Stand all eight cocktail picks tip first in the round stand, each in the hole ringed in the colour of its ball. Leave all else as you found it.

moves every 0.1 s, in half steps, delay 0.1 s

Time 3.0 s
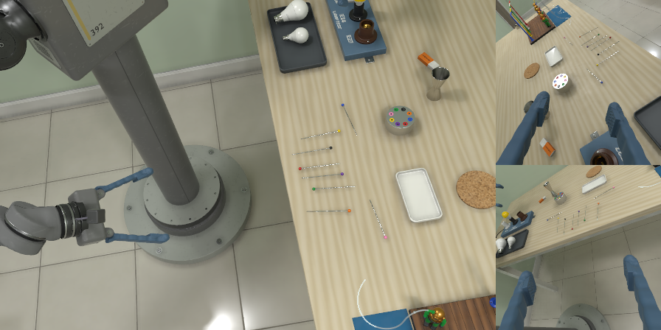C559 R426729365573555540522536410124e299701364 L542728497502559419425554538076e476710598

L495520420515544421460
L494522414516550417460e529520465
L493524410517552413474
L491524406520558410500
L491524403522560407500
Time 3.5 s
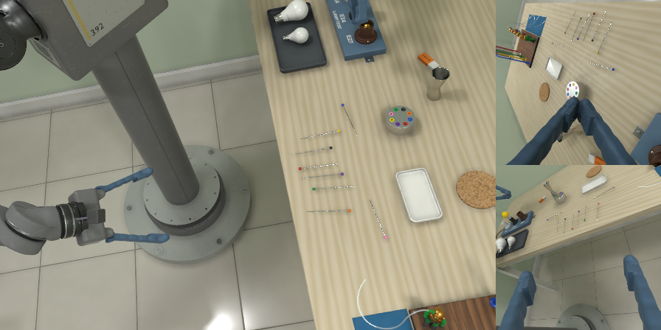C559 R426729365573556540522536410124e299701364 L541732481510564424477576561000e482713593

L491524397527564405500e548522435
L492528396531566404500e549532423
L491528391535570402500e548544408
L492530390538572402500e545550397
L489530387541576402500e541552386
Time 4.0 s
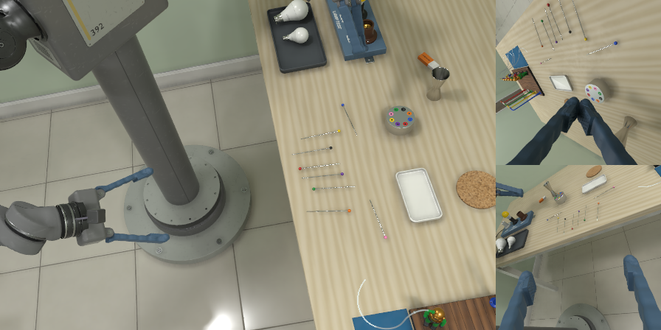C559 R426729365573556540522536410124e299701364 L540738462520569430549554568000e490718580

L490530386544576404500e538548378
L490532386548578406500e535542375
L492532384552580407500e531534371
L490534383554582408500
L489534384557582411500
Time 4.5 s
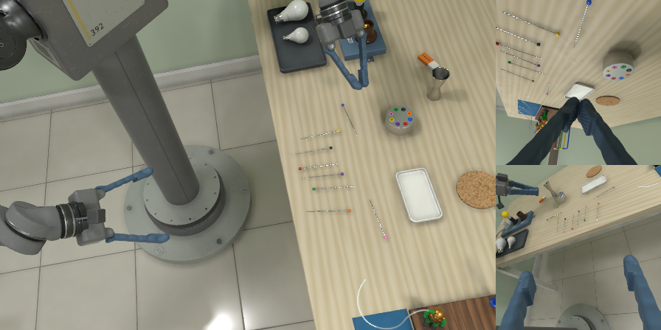C559 R426729365573556540522536410124e299701364 L538744440531573439593490536000e498727558

L489536384558582415500
L489536387561582418500
L489536387563582422500
L489538390566582425500
L489540393566580427500
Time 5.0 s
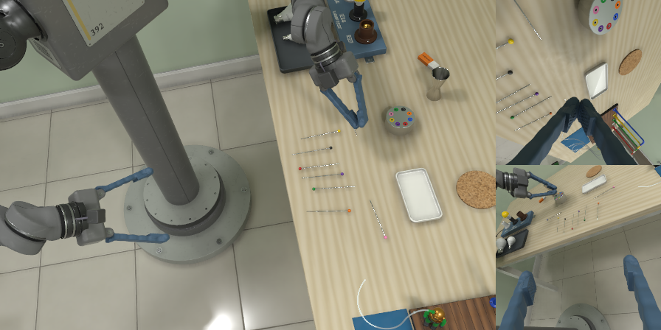C559 R426729365573556540522536410124e299701364 L536752416542576450570438465000e503728528

L491540394566580433500
L491542400565576437500
L492542401567574442500
L491544406565572446500
L491544408564568450500
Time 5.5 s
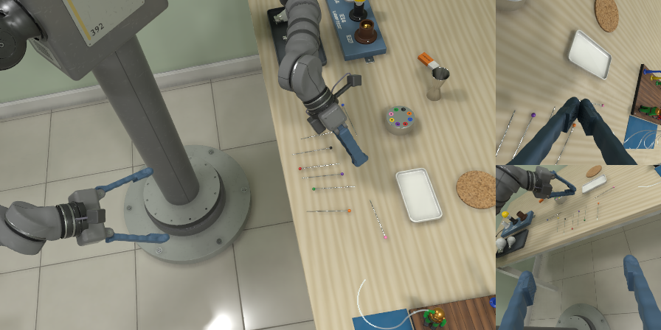C559 R426729365573556540522536410124e299701364 L534760396551576460513447416000e503722505

L492544414563566454500
L492546420559562459500
L492546425558558463500
L494548432554552468500
L495538446541540475500
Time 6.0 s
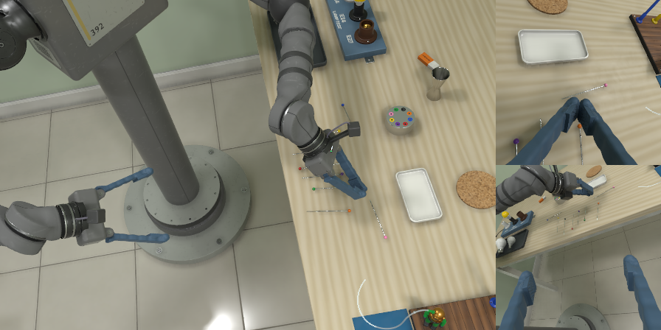C559 R426729365573556540522536410124e299701364 L533769381558575469466487407000e497716485

L496524466525526485500
hold
hold
hold
L500502500
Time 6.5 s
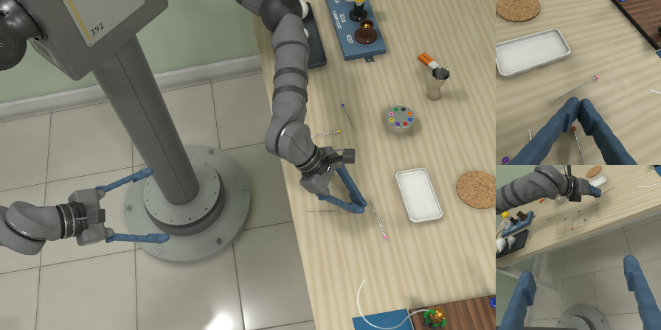C559 R426729365573555540522536410124e299701364 L533772377559575470455500411000e494714479

hold
L499514501
L499532501501500501500
L497544503
L496542502
L496530502
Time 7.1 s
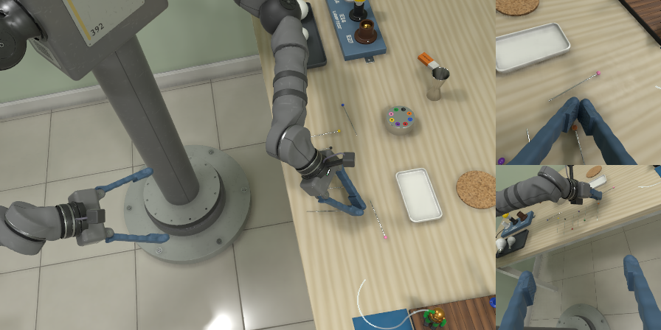C559 R426729365573555540522536410124e299701364 L533777377559575471455500411000e493716479

L494516503
L493508505
L488502508502502504500
L480502517506510514500
L466504529514518526500
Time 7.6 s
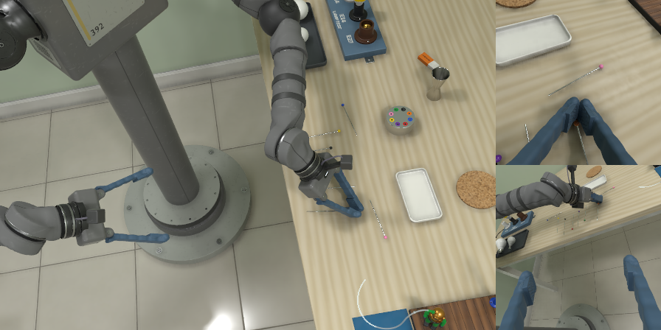C559 R426729365573555540522536410124e299701364 L531779378558576471455500411000e493717479

L457504539520526534500
L448506545526532540500
L451504542524530536500
L463504531518522527500
L476502521512514516500
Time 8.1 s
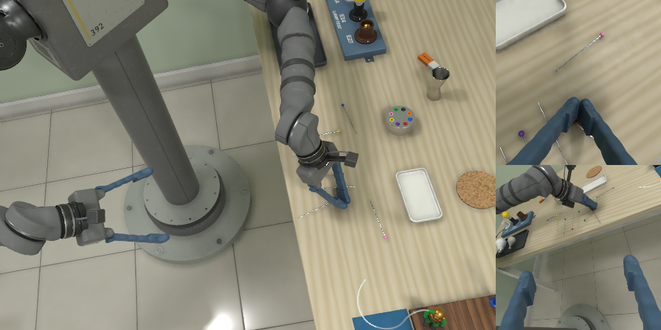C559 R426729365573555540522537410124e299701364 L523779385536590474441500420000e497716485

L486502512508508510500
L494496503
L501490499
L507476495501500501500
L507460495
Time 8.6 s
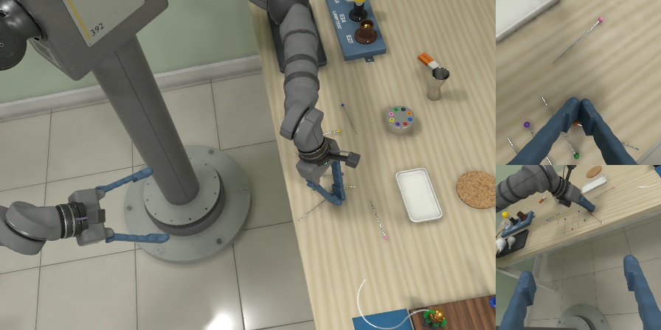C559 R426729365573555540522537410124e299701364 L521779387529593476437500423000e498714485

L505458494
hold
L501486499
hold
hold
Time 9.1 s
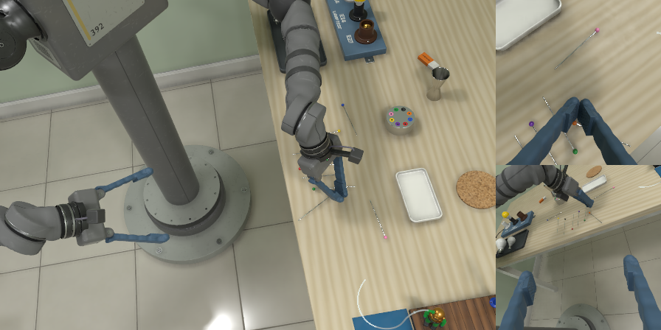C559 R426729365573555540522536410124e299701364 L522773386529593476437500422000e499712485

hold
R527504511514498499460 L496488502498478511510
R555508526531494499460 L489478503497454521507
R588518540548490498460 L483474504494428533500
R609524550558486499500 L479476505496412537500
R623532558565482503460 L478484507499398540500
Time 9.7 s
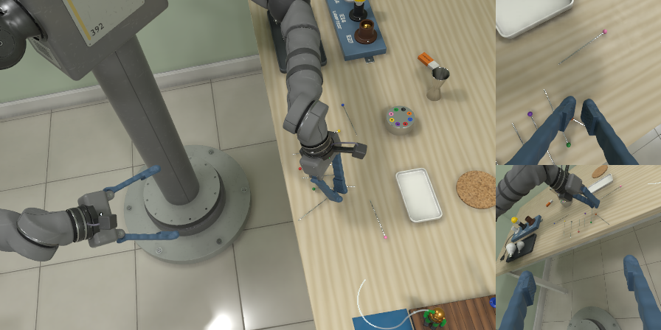C559 R432730368572550548524547415122e307710362 L521771386525595480452494413010e499710483

R630536562568478505460 L475492507502392540500
R632540563568476505460 L475504507506388538500
R628540562566476508460 L475512507509390535500
R616538557560476508474 L478526507511398529500
R601532549550478508500 L479534505511410524500
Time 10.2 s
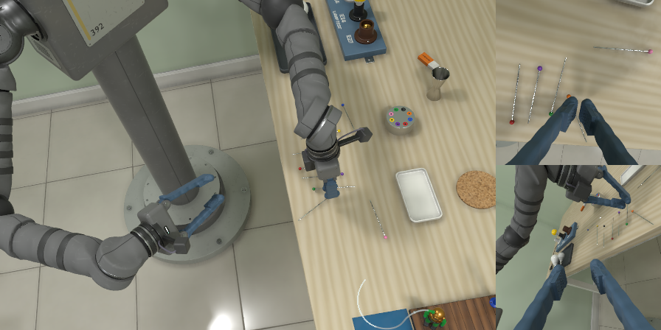C559 R456737379563524574532579447026e339728363 L516770387510599493521491403004e494707474

R571522535533484506500 L485528505509438517500
R541512521519492503500
hold
hold
L500500500500498500500
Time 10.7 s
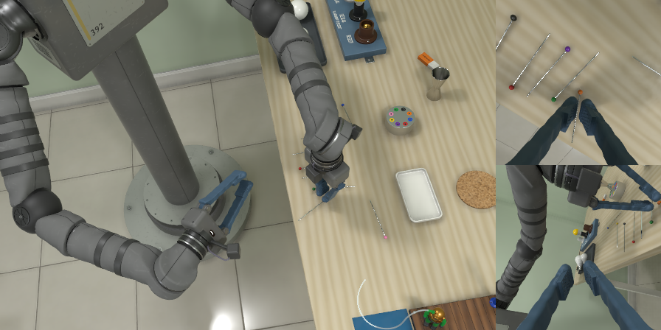C559 R469742385554508584533590471016e359732367 L513774388500600500558500419004e489705468

hold
L500500500
L501504501
L506518503
L510534507
L510542507
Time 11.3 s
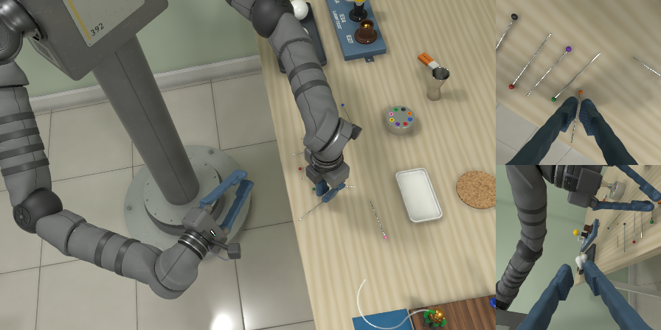C559 R469742385554508584533590471016e359732367 L514775388500600500559500419004e489706468

L506538505
L506524505
L505512507
L506508508500500500497
hold
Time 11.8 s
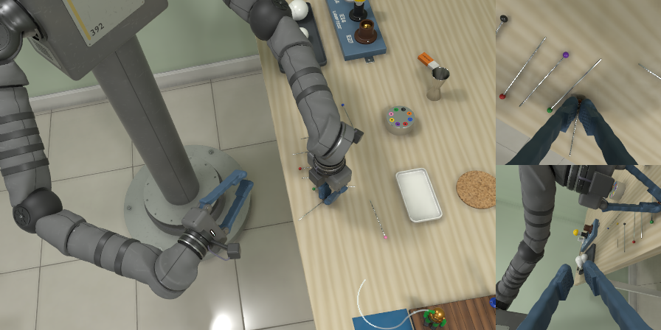C559 R469742385554508584533590471016e359732367 L515780389500600500559500419003e488707468

hold
hold
hold
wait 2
R513508509499500499500 L502498504
R525516520496498499500 L502482504500500497500e518492513
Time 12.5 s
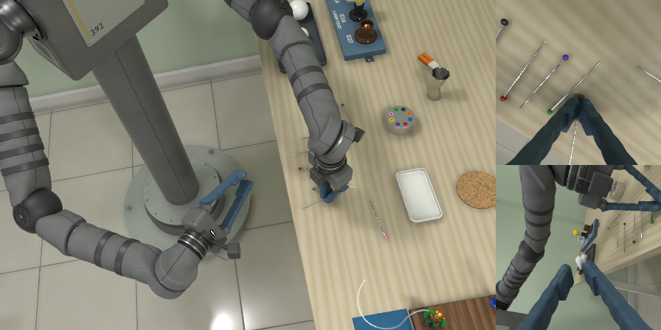C559 R469742386554508584533590471016e359732367 L516780390500600500559500419000e489708469

R537522531493498496500 L508464512492508488500
R541524538493496496500 L511446521485518475500
R546528542491496495500 L514436535478530461500
R552532547491496495500 L518432546473538449500
R559536551490496493500 L520426553471544436500
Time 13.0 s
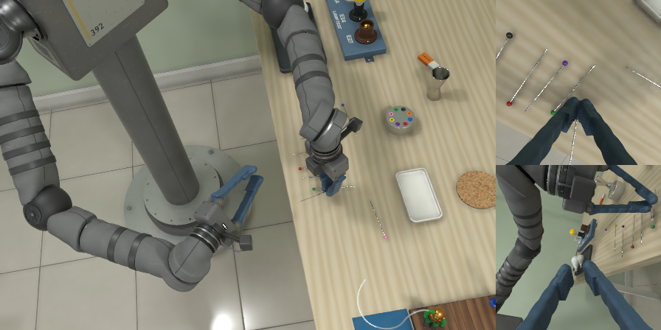C559 R476746392552510585536588468016e367734370 L518772393513599492550486415000e500709484

R562538554490496493500 L520424559471548428500
R564538555490496493500 L520424561474548422500
R562536556490494493500 L520424561478548418500
R562534556490494493500 L518428560482544416500
R562532554490496493500 L518430557485538416500
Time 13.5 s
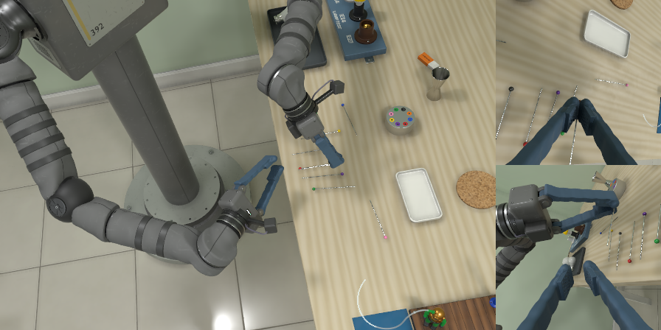C559 R487752401550512586540584464016e376734374 L522759403548582468513458410000e508711505

R561530552491496495500 L517434553489532420500
R557526547491498495500 L515440549492526425500
R562516548 L510454536494518444500
R567502548 L505472521497510465500
R564492545499500499500
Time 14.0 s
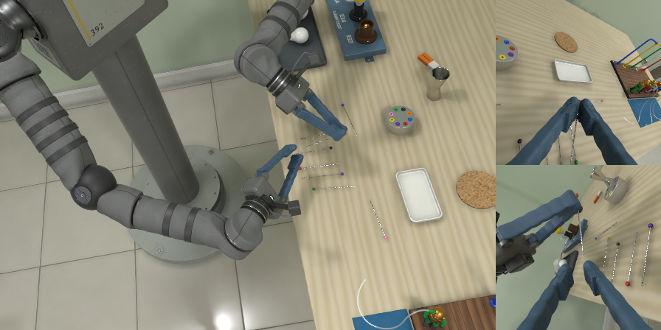C559 R498758411548515586545581461016e389733380 L525747413573548450471456415000e511712522

R557490538
R538492526
L500500500
hold
hold
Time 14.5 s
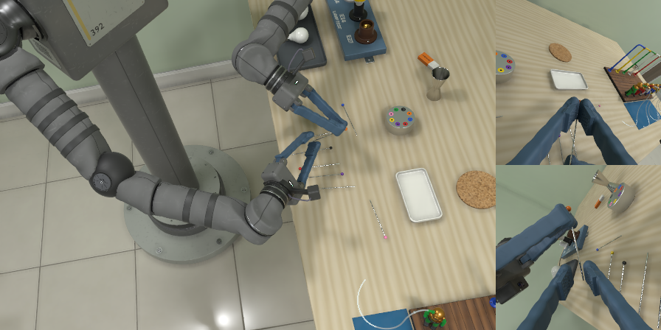C559 R508756417548515586545580461016e398730386 L525746414575542449466458416000e511712523

hold
hold
R503504497498498496500
R504506496497496492500
R506506497497496492500
hold
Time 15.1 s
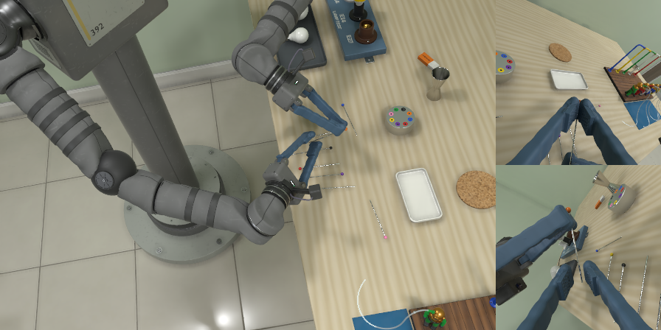C559 R509757417547515587548578460016e400729386 L525746414575542449466458416000e511712523

hold
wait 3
R500500500500500500484
hold
hold
hold
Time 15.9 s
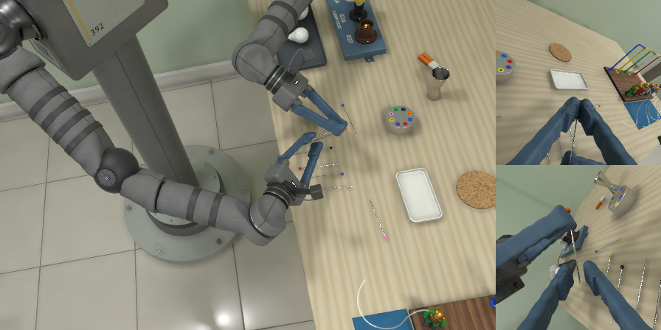C559 R509757417547515587549578460016e401728387 L525746414575542449466458416000e511712523

hold
hold
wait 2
L500500500500500500510
hold
hold
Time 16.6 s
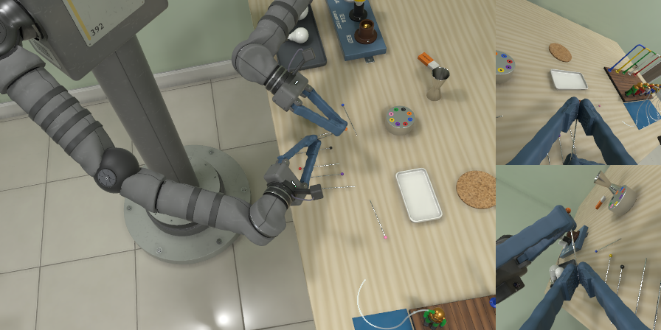C559 R509757417547515587549578460000e401728387 L525746414575542449466458416000e511713523

hold
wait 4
L494504500503504508500
L486514501510512525500
L476522500518522543500
L466530502524530557500
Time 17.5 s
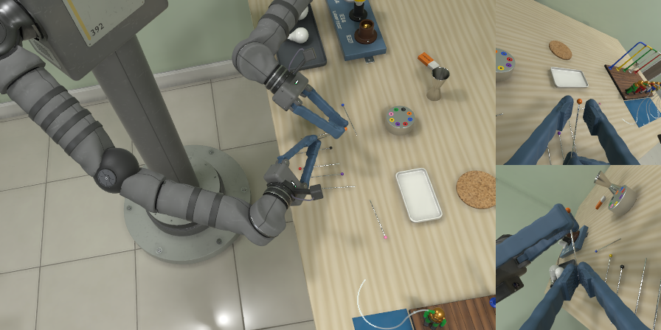C559 R509757417547515587549578460000e401728387 L524747414571548448466458416016e512710525

L459530501524532563500
L458528502524532563500
L465520500520526553500
L476510500
hold
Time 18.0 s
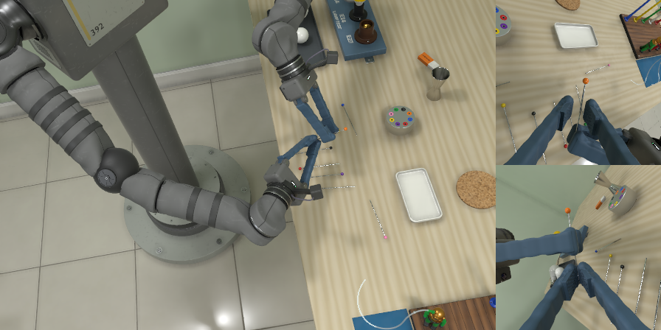C559 R509757417547515587549578460000e401728387 L517752415538576447466458416016e515700530

hold
hold
hold
hold
L501500499500500500484
hold
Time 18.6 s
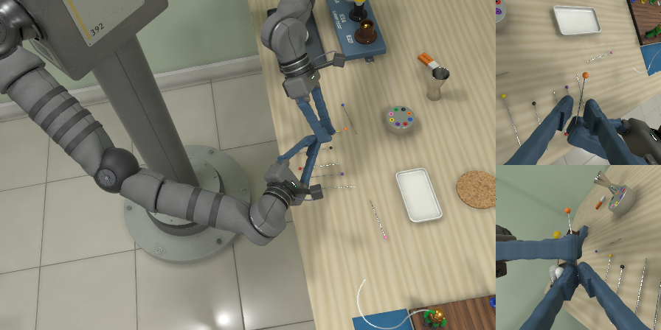C559 R509757417547515587549578460000e401728387 L516753414532579447466457416016e515700530

L500500500
hold
hold
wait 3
R500500497500500500510
R500500497500500500506
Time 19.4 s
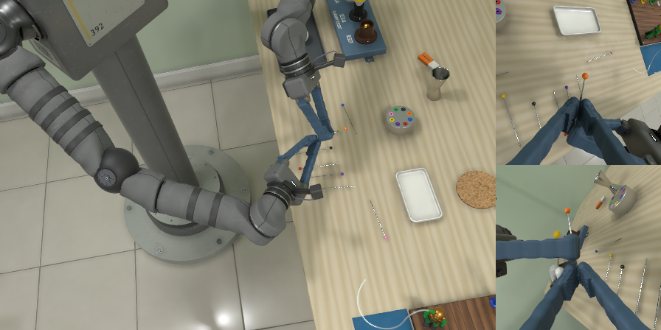C559 R509757417547515587549577460000e401728387 L516753414532578447467457416000e515700530

hold
hold
R490504493
R471508479
R469512475499502501500 L513498512500500492500
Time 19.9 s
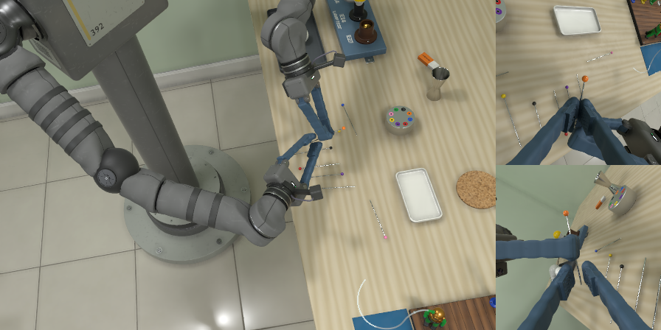C559 R508757417547515587549577460012e401728387 L516753415532579447466457416000e515700530

R488512486497508506500 L536494535496502475500
R519510506496512510500 L562490562494502454500
R546508523495516514500 L583488584490500437500
R562508532495520517500e517510526 L598486594491498424500
R577508540495524517500 L608486601492494417500
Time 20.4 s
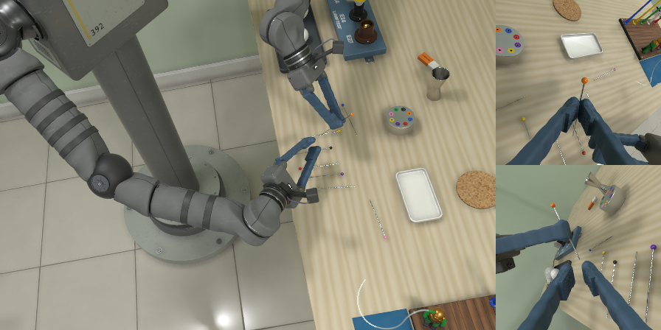C559 R509759416551519584542579456012e397731385 L526751423549568445457464417000e515701538

R586506548497526519500 L614488604494492414500
R592506551495528520500 L615492602497490414500e474522573
R596504552495528520500 L614498595500488419500e478522553
R597506553494528519500 L609504583502486426500
R596506552495528517500 L604512552501488442500
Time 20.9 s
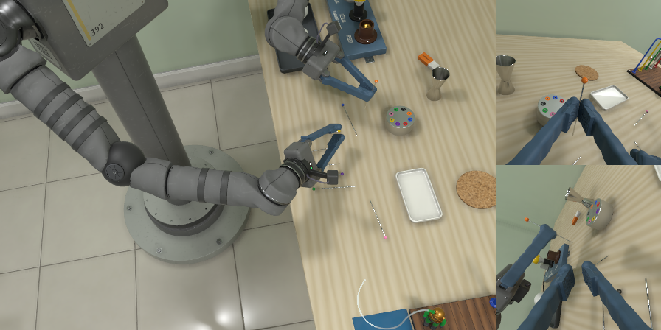C559 R527761426562530573522582447012e405730394 L549750444581527448449491415000e509706556

R592504551495528517500 L603522512501492463500
R584504547495526514500 L598528478
R576504542496524513500 L589534462501498493500
R558504531496520510500 L570530464
R536502519 L548528474
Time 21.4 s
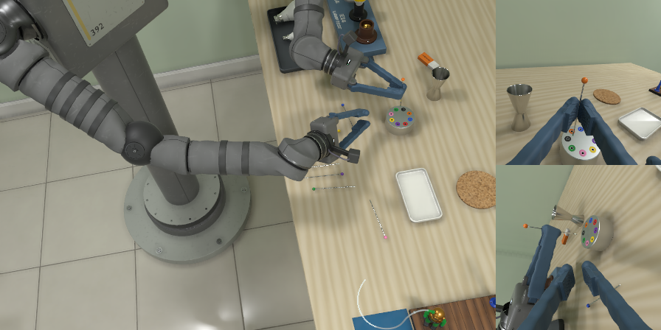C559 R543762435569538561506582443012e415725404 L567755443586514452451500413000e509710549

L527520482
hold
hold
L501502499
hold
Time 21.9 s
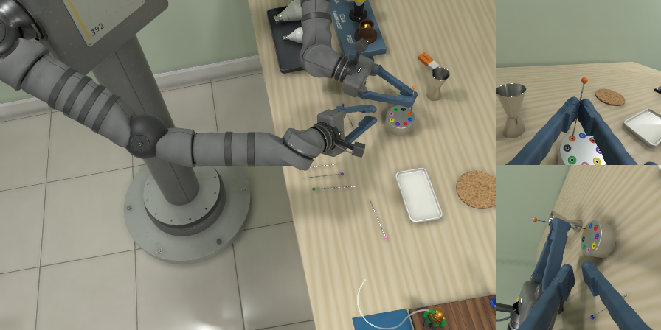C559 R545762436571539559503582442012e416725405 L571758441586514452451500413000e510711547

R500500500
hold
L500500500501500501500
L503500500503500506500
L504498498
L504500498502500507500
L501502499
L500506500
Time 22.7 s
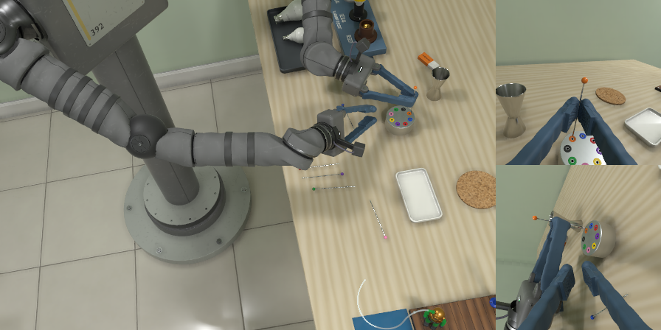C559 R545762436571539559503582442012e416725405 L571758440586517452451500413000e510710547

L500508500500500500500e503496494
L500510500
L500508500
hold
hold
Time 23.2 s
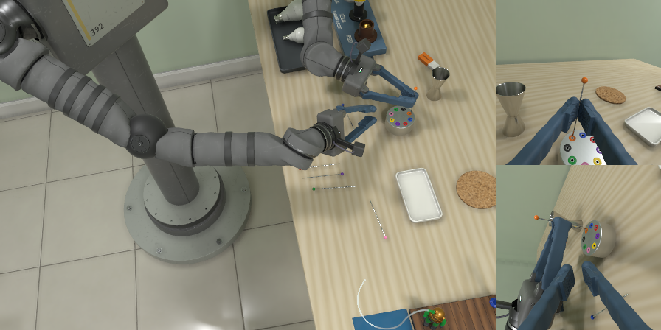C559 R545762436571539559503582442012e416725405 L571758440586517452451500413000e510710546

hold
L500500500
L500492500
hold
L500490500
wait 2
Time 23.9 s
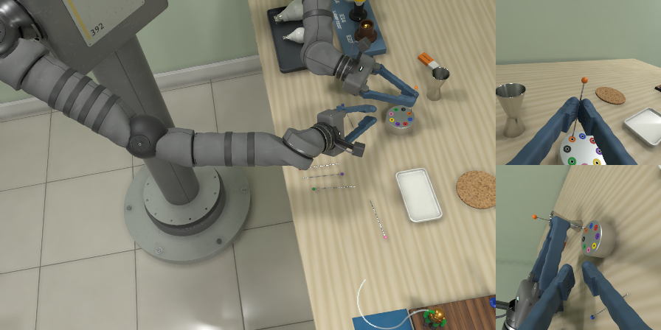C559 R545762436571539559503582442012e416725405 L571757440586517452451500413000e511709547

hold
L500500500
hold
L499502501503500503500
L496504502505500507500
L497504503
L499506501
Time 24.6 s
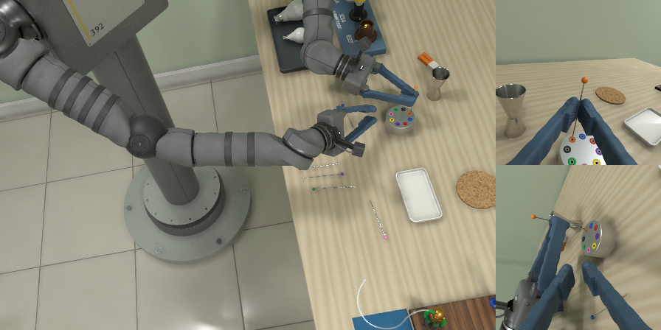C559 R545762436571539559503582442012e416725405 L571757440586519452451500413000e511708547

L500508500
L500508500
L500510500
L500510500
hold
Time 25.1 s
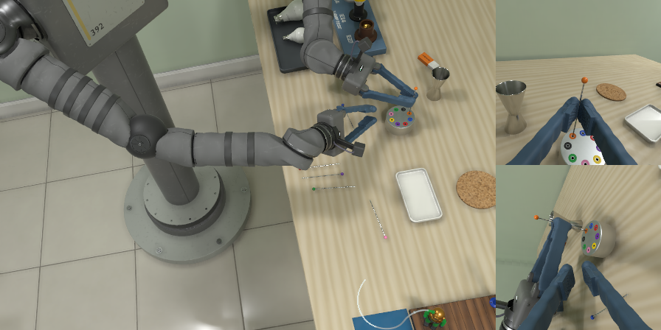C559 R545762436571539559503582442012e416725405 L571759441585521452451500413000e511709547

hold
hold
hold
L500516500
L500532500
L500540500
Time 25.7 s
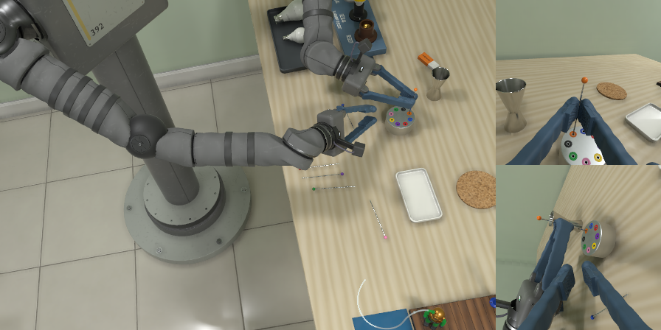C559 R545762436571539559503582442012e416725405 L571760441585521452451500413000e511709546

L500536500
L500524500
hold
hold
hold
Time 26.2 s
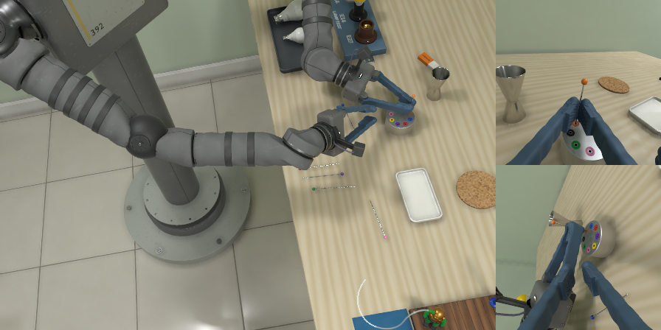C559 R545762436571539559503582442012e416725405 L571765441585520452451500413000e510712545

R494498495503500500504 L500504500500500500510
R487494488504498498500
R479490481507496498500
R473488479507496495500
R471488476510496495500
R468488473510496495500 L499498501500500500492
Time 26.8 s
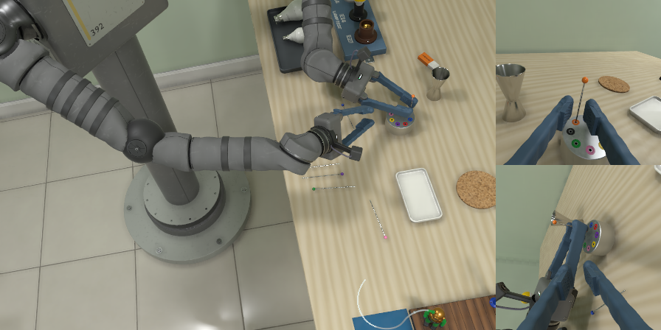C559 R543760434570537561504583444016e414726402 L571766441585520452451500413016e510712545

R466486472510494495500 L490496505
R465486471510494495500 L478494512
R460486469511494494500 L457486523
R460486467511494494500 L442478534
R459484468511494494500 L430472542
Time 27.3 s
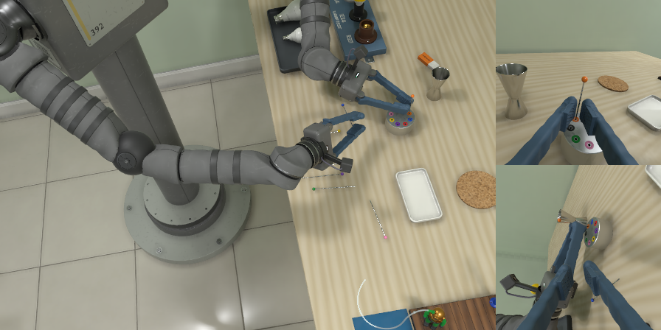C559 R536758429570531565508586450016e408729397 L568765442585521452451500413006e509712547

R462484468511494494500 L427472542
R471490476 L445476531e496488534
hold
R494498495503498500500 L488494508
hold
